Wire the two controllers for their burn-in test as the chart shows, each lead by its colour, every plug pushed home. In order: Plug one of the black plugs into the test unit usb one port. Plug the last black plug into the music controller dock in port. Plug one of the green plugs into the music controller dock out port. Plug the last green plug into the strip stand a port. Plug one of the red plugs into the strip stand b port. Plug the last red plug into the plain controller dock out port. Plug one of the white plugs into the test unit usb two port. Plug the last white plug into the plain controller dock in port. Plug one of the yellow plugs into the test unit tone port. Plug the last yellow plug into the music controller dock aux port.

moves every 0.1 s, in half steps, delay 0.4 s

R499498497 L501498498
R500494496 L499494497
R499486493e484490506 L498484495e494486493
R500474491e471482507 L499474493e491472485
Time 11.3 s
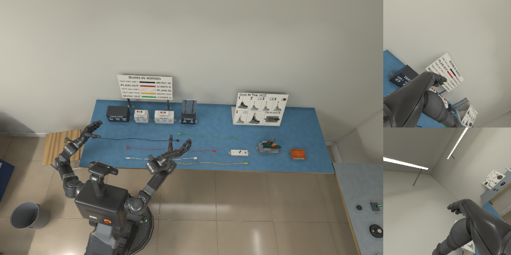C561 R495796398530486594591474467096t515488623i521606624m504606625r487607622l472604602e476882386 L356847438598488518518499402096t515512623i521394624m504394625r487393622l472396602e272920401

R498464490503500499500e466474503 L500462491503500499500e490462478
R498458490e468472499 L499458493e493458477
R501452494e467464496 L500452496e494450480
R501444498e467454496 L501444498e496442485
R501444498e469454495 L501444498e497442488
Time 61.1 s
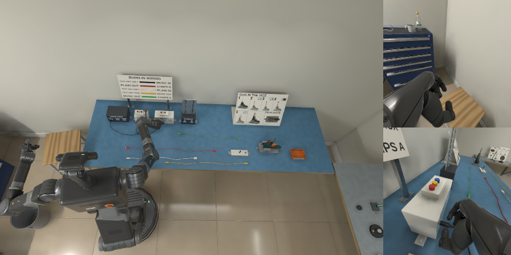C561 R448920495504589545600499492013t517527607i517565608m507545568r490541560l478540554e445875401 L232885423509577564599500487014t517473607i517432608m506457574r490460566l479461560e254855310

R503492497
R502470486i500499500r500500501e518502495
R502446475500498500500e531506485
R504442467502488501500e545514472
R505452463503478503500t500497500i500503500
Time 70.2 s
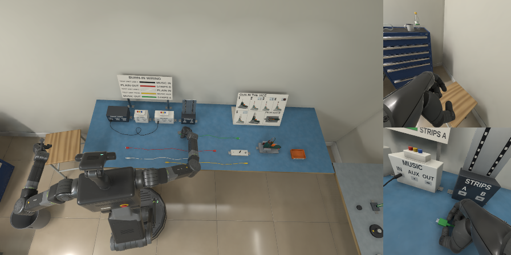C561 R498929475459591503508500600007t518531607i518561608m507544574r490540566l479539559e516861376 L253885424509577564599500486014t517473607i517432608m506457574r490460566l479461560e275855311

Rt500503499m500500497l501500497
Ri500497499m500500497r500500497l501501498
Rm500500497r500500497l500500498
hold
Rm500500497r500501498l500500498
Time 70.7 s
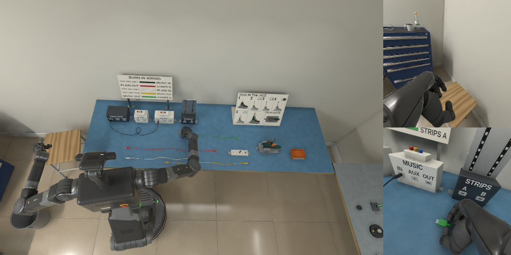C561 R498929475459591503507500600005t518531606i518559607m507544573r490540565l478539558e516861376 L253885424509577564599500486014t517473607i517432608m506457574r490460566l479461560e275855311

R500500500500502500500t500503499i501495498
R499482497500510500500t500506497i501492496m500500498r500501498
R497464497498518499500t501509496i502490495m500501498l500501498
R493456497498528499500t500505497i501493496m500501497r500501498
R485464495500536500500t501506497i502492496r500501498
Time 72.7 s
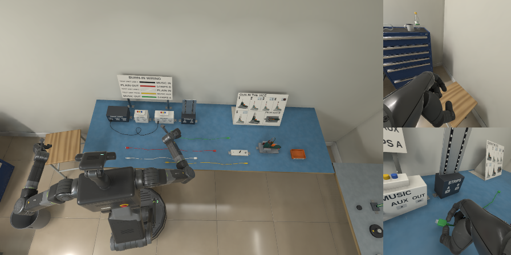C561 R480916470477591534583500556004t518533606i519559608m507545563r490542556l478542551e506876369 L253885424509577564599500486014t517473607i517432608m506457574r490460566l479461560e275855311

R493512532500538500500t501502498i501495497r500500499
R499512532498538499500
R499510532498538499500
R499506537500530500500
R499504537500518500500
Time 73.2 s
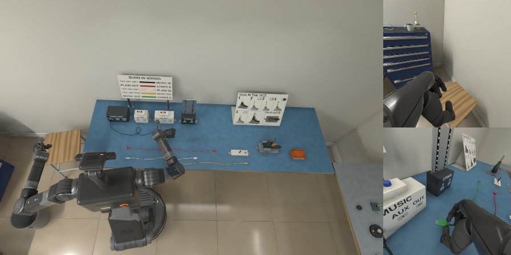C561 R473918474491591540597500523004t518533606i518559608m507545563r490543556l478542551e489883379 L253885424509577564599500486014t517473607i517432608m506457574r490460566l479461560e275855311

R502502525500508500500
hold
R503500499t499502499
hold
hold
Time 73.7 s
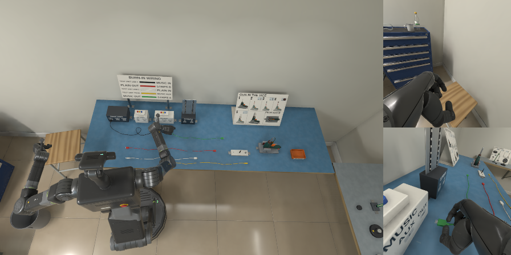C561 R472920482502592540600500496004t519533606i518559608m507545563r490543556l478542551e474881391 L253885424509577564599500486014t517473607i517432608m506457574r490460566l479461560e275855311

hold
hold
R504500500
hold
R503500499500502500500
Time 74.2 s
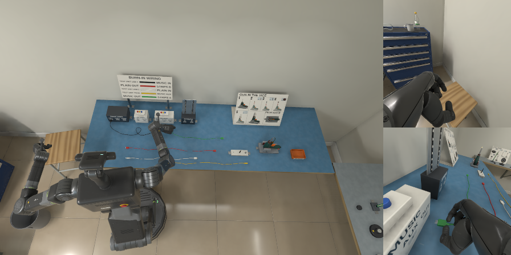C561 R472921484503591540600500494004t518533606i518559608m507545563r490543556l478542551e473881392 L253885424509577564599500486014t517473607i517432608m506457574r490460566l479461560e275855311

hold
hold
R504496517500512500500
R505492533500524500500
R504492537500520500500i501494497
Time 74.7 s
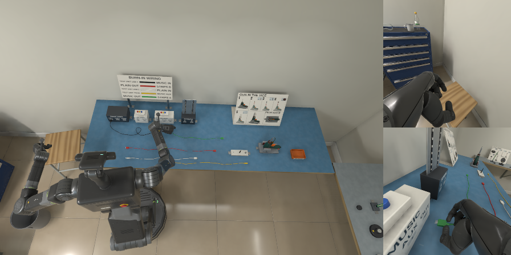C561 R473921484503592540600500494004t518533606i518559608m507545563r490543556l478542551e473881392 L253885424509577564599500486014t517473607i517432608m506457574r490460566l479461560e275855311

R501496527t500502499i501495497
R502498516500502500500
R503496508
R504498506
R504498506
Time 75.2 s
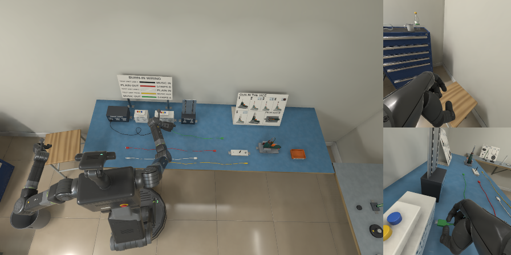C561 R473920489508592540598499482004t518533606i518559608m507545563r490543556l478542551e467877399 L253885424509577564599500486014t517473607i517432608m506457574r490460566l479461560e275855311

R502498505i501494497
Rt501504498i502493496
Ri502492496
Rt501506497i502491495
Rt501507496i501490494
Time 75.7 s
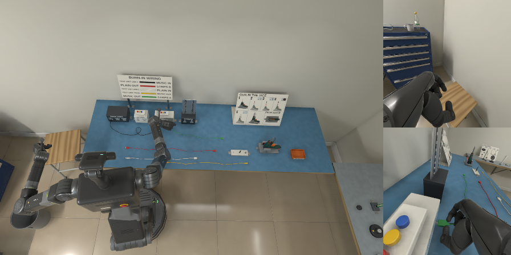C561 R474920492508592539598499481004t518533606i518559608m507545563r490543556l478542551e465875402 L253885424509577564599500486014t517473607i517432608m506457574r490460566l479461560e275855311

R501500503t501508496i501489494
Rt502514493i503484490r500500501
R501500503500502500500t503518490i505481487
Rt503519489i505479486
R503500503502502501500t503520489r500500499
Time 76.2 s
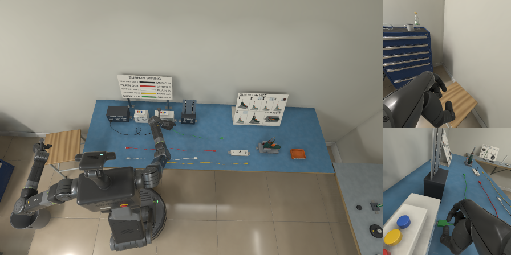C561 R473920492508592539598499481004t518533606i518559608m507545563r490543556l478542551e465875402 L253885424509577564599500486014t517473607i517432608m506457574r490460566l479461560e275855311

R502500505502504501500
R499500506504506502500
R499500508502508501500
R498500510502510501500
R500498511502510501500
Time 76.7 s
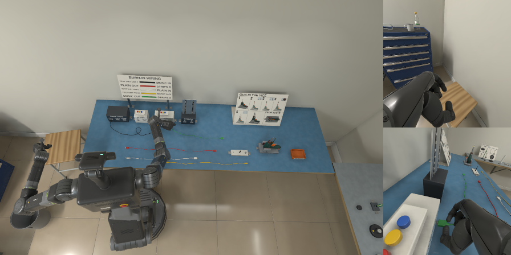C561 R473920492509591540598499480004t518533607i518559608m507545563r490543556l478542551e465874402 L253885424509577564599500486014t517473607i517432608m506457574r490460566l479461560e275855311

R501500513504506500500
R500500515
R499500517504498500500
R501500518506498501500
R500500520
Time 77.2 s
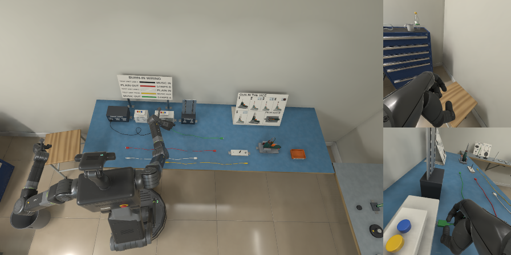C561 R473920492511591540596500472004t517533607i518559609m507545563r490543556l478542551e462873404 L253885424509577564599500486014t517473607i517432608m506457574r490460566l479461560e275855311

Rt504520487
hold
hold
R500498511t504518489i504480486
R501498503t504516491i504482489
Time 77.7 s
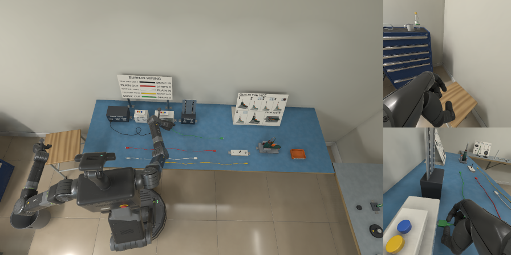C561 R473920493512589543596501472003t516534606i518559609m507545563r490543556l478542551e462873404 L253885424509576564599500486014t517473607i517432608m506457574r490460566l479461560e275855311

R502498496t503514492i503483490
R501500492500500500500t503513493i503485491
R500500485t502512493
R501500483i502487492
R502500486t501512493
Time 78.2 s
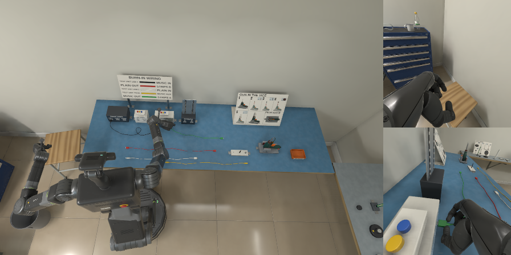C561 R473920493512589544596501472004t516533607i518559609m507545563r490543556l478542551e462874403 L253885424509577564599500486014t517473607i517432608m506457574r490460566l479461560e275855311

Rt500508496i500491495r500501500
Rt502505497i494494496
R503500499t503504498i496495497
Rt501502500i499498500
Rt501503499i501497499
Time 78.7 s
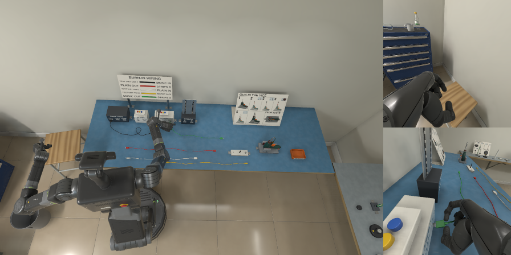C561 R473920490512589544596501472003t515533607i526557609m507545563r490543556l478542551e464876401 L253885424509577564599500486014t517473607i517432608m506457574r490460566l479461560e275855311

R503500497500494500500t500501500i500499500m500500501r500499500e516502494
R504500495504480500500t500496502i499506501m500498503r500500503l501499503
R505498493506470501500t500490502i498514502m500499509r500496506l501498507
R506498492506466501500t500488502i498516502m499501508r500498509l500498505
R506496492506464501500m499500506
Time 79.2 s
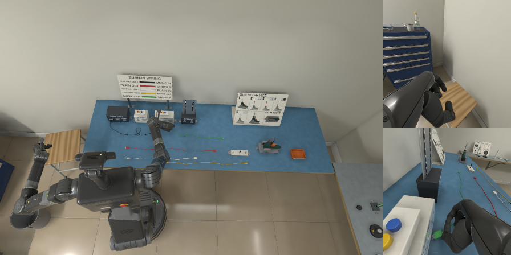C561 R473920490512589544596501472000t518539604i520551606m507545563r490543556l478542551e464876400 L253886425509577564599500486014t517473607i517432608m506457574r490460566l479461560e275855311

R505498493506464501500t500495500i499505500m500500504r500500504l500500502
R505498493506466501500
R505500493506466501500
R505498493508466501500l500500501
R505498493508466501500
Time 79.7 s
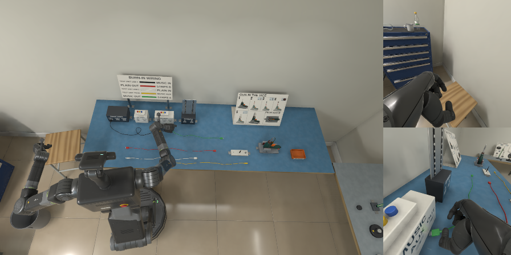C561 R473920489501587549600501497013t518528606i518567608m506544572r490540565l478539557e475881392 L253885424509577564599500486014t517473607i517432608m506457574r490460566l479461560e275855311

R505498493506466501500e555490470
R507498494506464501500l501500501
R506498496505472502500
hold
hold
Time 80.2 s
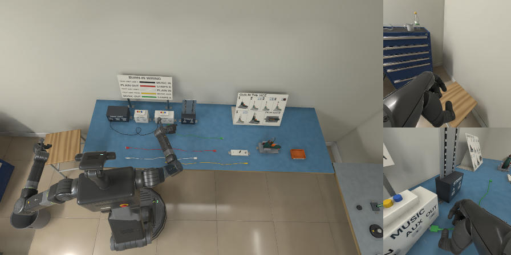C561 R473920487485584552596501527015t518526606i517568608m507544574r490540566l478539559e487882382 L253885424509577564599500486014t517473607i517432608m506457574r490460566l479461560e275855311

R500500500500500500500
hold
hold
R493510516489500495500
R486522531479498489500
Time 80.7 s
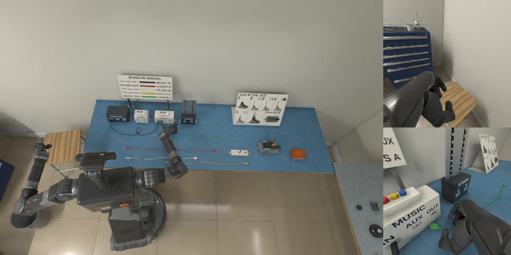C561 R474919486474582551589500545015t518526606i517568608m507544574r490540566l479539560e495880378 L253885424509577564599500486014t517473607i517432608m506457574r490460566l479461560e275855311

R483530534477498488500
R489532526479498489500
R494528515487500494500
R498522505495500498500
hold
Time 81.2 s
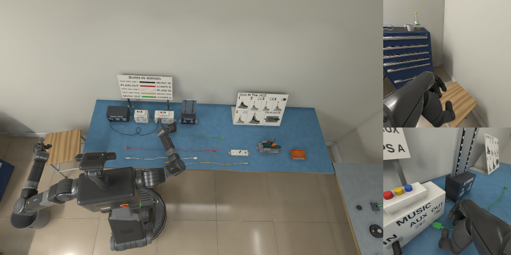C561 R472922489477586545589500545015t518526606i517568608m507544574r490540566l479539560e491879383 L253885424509577564599500486014t517473607i517432608m506457574r490460566l479461560e275855311

hold
R503498499
R503500499
hold
R502504501502500501500
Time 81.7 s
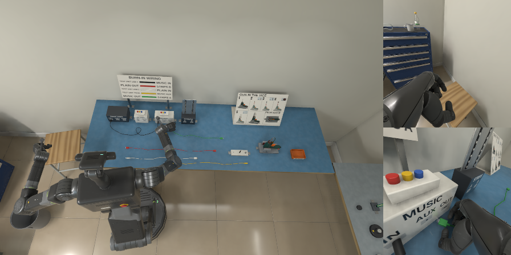C561 R470929492481592535589500546015t518526606i517568608m507544574r490540566l479539560e485878390 L253885424509577564599500486014t517473607i517432608m506457574r490460566l479461560e275855311

R503506499t500503500i501497500
R503506499t500505500i501495500
hold
Ri500495500
Ri500495500
Rt499502500i500495500
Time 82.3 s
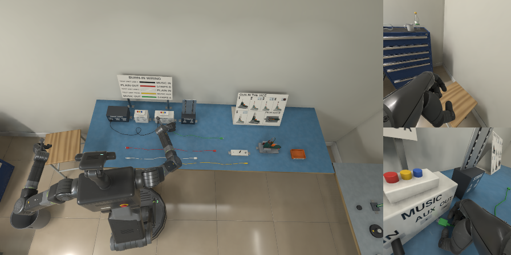C561 R470929492481591536589500546013t518527606i518566608m507544574r490540566l479539560e485879389 L253885424509577564599500486014t517473607i517432608m506457574r490460566l479461560e275855311

Rt499502500i500495500
Ri500500501
Rt500501499i500499499m500500499r500500499l500500499
Rt500502498i500498498m500500497r500500497l500500497
Rt500503499i501496498
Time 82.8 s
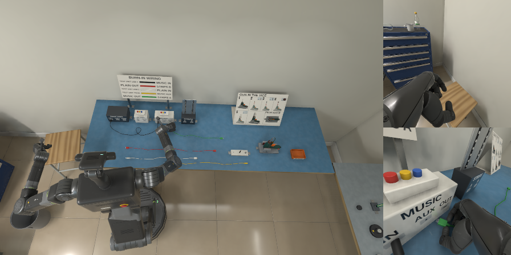C561 R471929492481591537589500546006t518531606i518560608m507544574r490540566l479539560e485879389 L253885424509577564599500486014t517473607i517432608m506457574r490460566l479461560e275855311

Rm500500497r500500497
Rm500500497r500500497l500500498
hold
Rm500500497r500500497l500501498
R503500499t500503499i501495498m500500497r500501498l500501498
R502490495500506500500t500506497i501492496m500500497
R503480488500512500500t500507497i501491496m500500497r500501498l500501498
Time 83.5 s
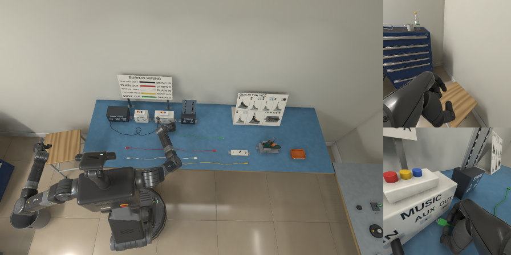C561 R471929492481591536589500546004t518533606i519559607m507544570r490540562l479540556e485879389 L253885424509577564599500486014t517473607i517432608m506457574r490460566l479461560e275855311

R500476485500520500500t500504498i501494498l500501498
R501480483500528500500t500503498i501495498m500501498r499501498l500501498
R502482486500534500500t500504498m500501498r499501498
R504482486500536500500t500503498l500500499e477500514
R505484485500534500500t500504498i501494497r500501499
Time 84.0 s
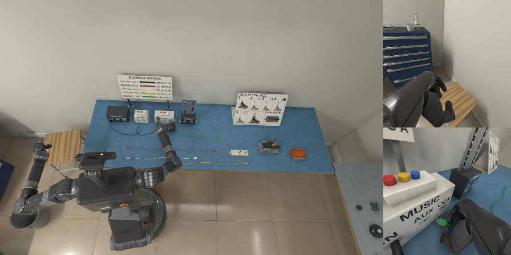C561 R471928491483591537591500542004t518533606i518559608m507544566r490541559l478541554e485879389 L253885424509577564599500486014t517473607i517432608m506457574r490460566l479461560e275855311

R505486485500534500500
R505486485498534499500t501503498i501495497r500501499
R505486485498532499500
R504490491500520500500t500504498
R503498497500508500500t500503498
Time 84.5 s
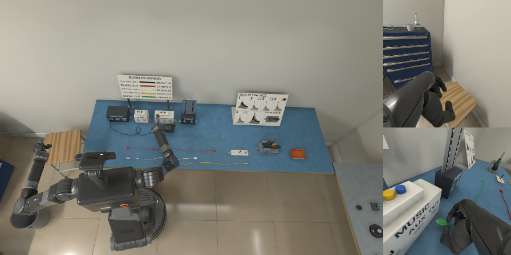C561 R472923488493591541598500518004t518533606i518559608m507545563r490542557l478542551e480880391 L253885424509577564599500486014t517473607i517432608m506457574r490460566l479461560e275855311

R503500499
hold
R501498503
R504496517497498501500
R504494530496498500500
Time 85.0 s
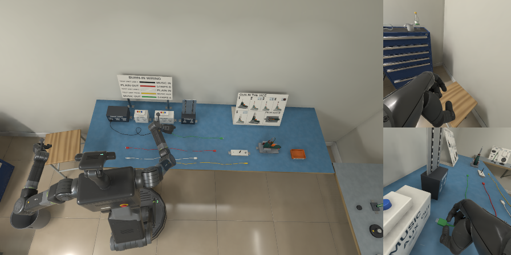C561 R473921485503591541600500494004t518533606i518559608m507545563r490543556l478542551e474880393 L253886424509577564599500486014t517473607i517432608m506457574r490460566l479461560e275855311

R505494533
R502496525
R502498516
R502498510
R504498506
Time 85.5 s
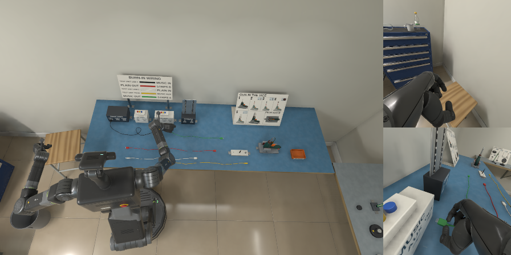C561 R473920487502592540600500494004t518533606i518559608m507545563r490543556l478542551e473878396 L253885424509577564599500486014t517473607i517432608m506457574r490460566l479461560e275855311

R501498507
R502498505t500504498
Rt500505498i501493497
Rt501506497i502492496
Rt501507496i502491495
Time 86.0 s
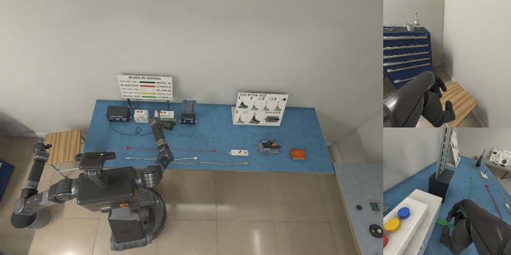C561 R473920492503592539600499494004t518533606i518559608m507545563r490543556l478542551e471876399 L253885424509577564599500486014t517473607i517432608m506457574r490460566l479461560e275855311

Rt501508496i502490495
R501500503t501512494i502486492
Rt503519489i504481487
R501500503502500501500
R501500503504498502500t503520488i502479486
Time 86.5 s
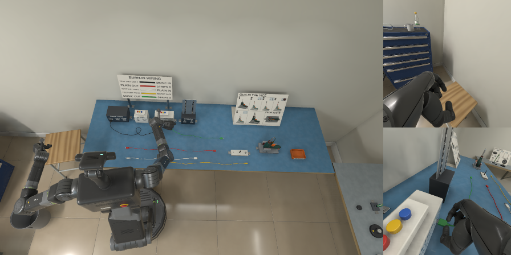C561 R473920492503592539600499494004t518533606i519559608m507545563r490543556l478542551e471876400 L253885424509577564599500486014t517473607i517432608m506457574r490460566l479461560e275855311

R504502502504500500500
R505500504506500501500
R504500506506498501500
R503500508
R503500508
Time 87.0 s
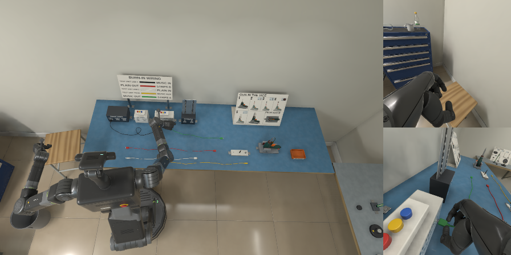C561 R473920492502592540600500495004t518533607i518559608m507545563r490543556l478542551e471876399 L253886424509577564599500486014t517473607i517432608m506457574r490460566l479461560e275855311

R503500508
hold
hold
R503500508500496500500
R505500509500492500500
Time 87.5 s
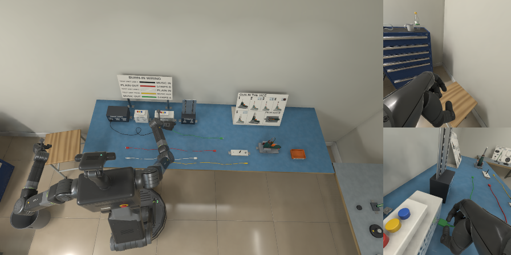C561 R473920493502590543600500496004t517533607i518559609m507545563r490543556l478542551e471877398 L253885424509577564599500486014t517473607i517432608m506457574r490460566l479461560e275855311

R504500511502492501500
R503500512504496500500
R502498514
R502498516504500500500
R501500518505500502500
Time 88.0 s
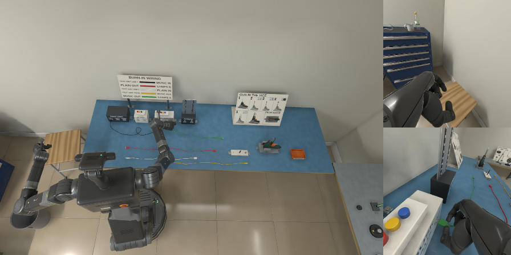C561 R473920493501590543600500498004t517533607i518559609m507545563r490543556l478542551e472877398 L253885424509577564599500486014t517473607i517432608m506457574r490460566l479461560e275855311

R499500517505500502500
hold
hold
hold
hold
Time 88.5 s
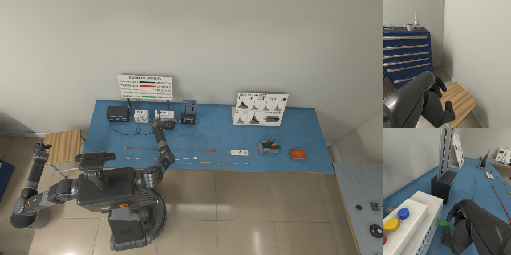C561 R474920494500589546600500500004t516533606i518559609m507545563r490543556l478542551e473877397 L253885424509577564599500486014t517473607i517432608m506457574r490460566l479461560e275855311

R501498507500498500500t505518490i504482488
R501498503500496500500t505515492i503484490
R503500499500496500500t505514493i503485491
R502500495500496500500t504513494i502486492
Rt503512494i501487492
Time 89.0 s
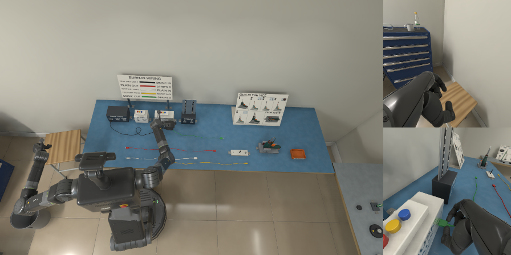C561 R474920494500588547600500500004t516533607i518559609m507545563r490543556l478542551e473877397 L253885424509577564599500486014t517473607i517432608m506457574r490460566l479461560e275855311

Rt502511494
Ri496487491
R500498500t502511494
Rt502509495i498490493
Rt502508496i502493496
